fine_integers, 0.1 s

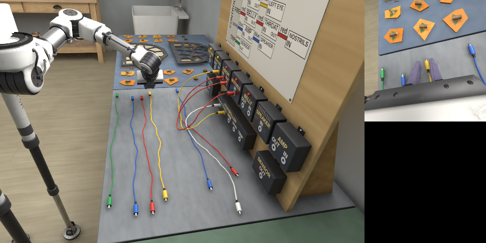R 633 300 53, 1 64 -76, 100 0 1, 22. Base. Camera 574 -711 574, 18 79 -58, 98 -19 5
63282,29952,5257,-18185,-18164,-6697,2244,0,0,0

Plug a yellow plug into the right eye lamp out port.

63288,29803,2504,-18204,-18152,-6708,2244,5,1,0
